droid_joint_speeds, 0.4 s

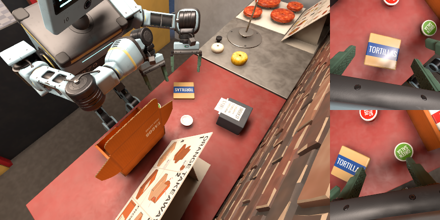R joints 131 -6 -86 97 -106 104 116, 448 96 929, 44 -11 -89, -26 -97 -1, 80. L joints 88 54 -32 121 -96 94 4, 498 235 940, 30 -39 -87, -78 -62 0, 110. Torso joints 318. Base. Camera 853 -271 1543, -39 38 -84, 75 66 -5

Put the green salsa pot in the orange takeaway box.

[0.11, 0.36, -0.34, 0.42, 0.07, -0.34, 0.16, 0.27, 0.01, 0.00, 0.01, 0.00, 0.01, 0.01, 0.00, 0.00, -0.004, 0.000, 0.000, 0.000]
